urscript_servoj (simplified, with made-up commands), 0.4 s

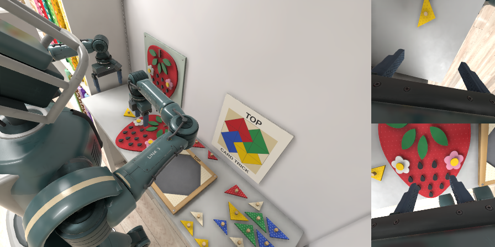R joints 89 -8 -88 79 -91 92 -90, 386 135 132, -1 1 -100, -5 -100 -1, 63. L joints 65 82 -54 114 91 -102 -54, 371 404 172, 0 1 -100, -100 -9 0, 110. Torso joints 376. Base. Camera 79 -434 742, 52 49 -70, 75 -66 9
right: servoj([1.5609, -0.1431, -1.5327, 1.3830, -1.5802, 1.5990, -1.5659])
right: rq_move(108)
left: servoj([1.1322, 1.4353, -0.9338, 1.9830, 1.5935, -1.7812, -0.9502])
left: rq_move(0)
set_torso([0.376])
set_base([0.000, 0.000, 0.0000])

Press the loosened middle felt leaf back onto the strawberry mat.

right: servoj([1.4445, -0.2129, -1.6290, 1.1365, -1.6622, 1.4817, -1.5818])
right: rq_move(161)
left: servoj([1.1318, 1.4363, -0.9340, 1.9833, 1.5940, -1.7801, -0.9508])
